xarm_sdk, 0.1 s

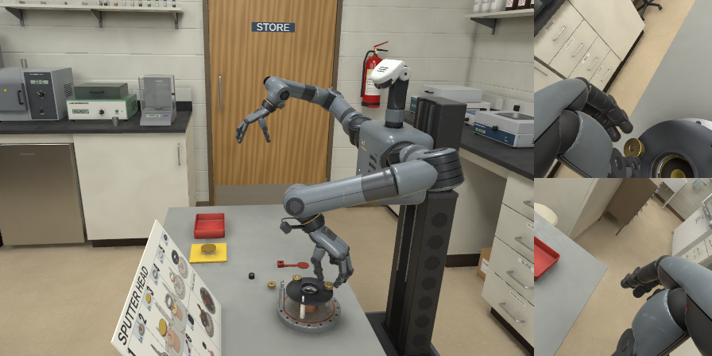R 521 -272 290, 0 -1 -100, 100 0 0, 96, tips 17 -13 122, 29 106 123, 6 107 125, -18 107 121. L 378 467 103, 2 -2 -100, 86 -51 2, 28, tips 17 -25 124, 25 -69 125, 6 -69 125, -13 -40 67. Base. Camera 636 1342 681, -10 -94 -33, -99 10 2
right.set_servo_cartesian([521.4, -272.3, 290.1, 179.8, 0.5, 90.1])
right.set_gripper_position(850)
right.move_thumb(16.8, -12.7, 121.9)
right.move_index(29.1, 106.0, 123.5)
right.move_middle(5.6, 107.0, 124.6)
right.move_ring(-18.0, 106.8, 121.1)
left.set_servo_cartesian([377.8, 467.1, 102.6, 178.7, 0.4, 59.4])
left.set_gripper_position(246)
left.move_thumb(16.9, -24.8, 123.6)
left.move_index(25.5, -68.7, 125.1)
left.move_middle(5.6, -69.5, 124.9)
left.move_ring(-13.1, -40.1, 66.6)
base.move(0.0, 0.0, 0.0)

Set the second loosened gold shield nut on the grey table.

right.set_servo_cartesian([520.9, -272.3, 290.2, 179.7, 0.5, 90.1])
left.set_servo_cartesian([376.9, 467.1, 102.4, 178.8, -0.3, 31.9])
left.set_gripper_position(245)
left.move_thumb(16.9, -24.9, 123.6)
left.move_index(25.5, -68.7, 125.0)
left.move_middle(5.6, -69.5, 124.8)
left.move_ring(-13.3, -40.1, 66.6)
